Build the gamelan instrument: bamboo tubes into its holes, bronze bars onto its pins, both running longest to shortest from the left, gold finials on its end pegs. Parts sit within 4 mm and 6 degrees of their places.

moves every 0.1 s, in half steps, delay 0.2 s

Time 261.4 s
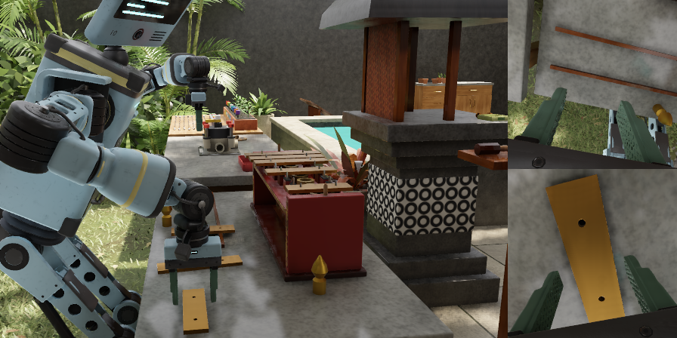C513 R469624481500600500401500485066e408531450 L451561682500600500514500401054e400518739

R500504500
R500504500502500499460
R500504500502500499460
R503504501500498500460
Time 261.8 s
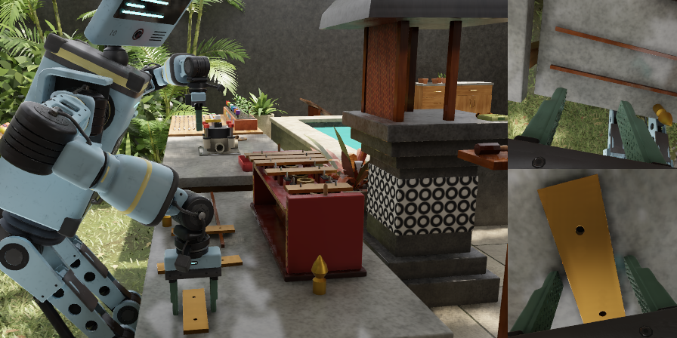C513 R469628481500600500401500485066e410532450 L451561682500600500514500401054e400518739

R503504501500498500490
R503494501500498500490
R505480504500498500490
R516454516500492500500
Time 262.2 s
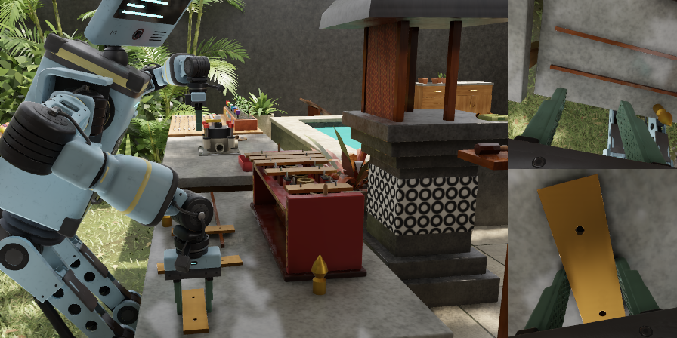C513 R469628481500600500401500484048e410532450 L451561682500600500514500401054e400518739

R530432533500482500500
R542416546502472499500
R550414555501466497500
R553418558499464498500
